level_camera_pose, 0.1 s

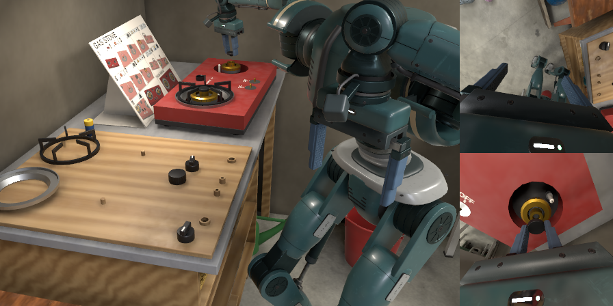R 7 443 1607, 11 99 11, -71 0 70, 32. L 168 317 507, 0 100 0, -64 0 77, 110. Base. Camera 586, 0 48 88, 100 0 0
R502611652511599511429500570032 L542579377500600500436500577110 B500500500

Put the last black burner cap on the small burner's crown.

R501612652511599512429500570000
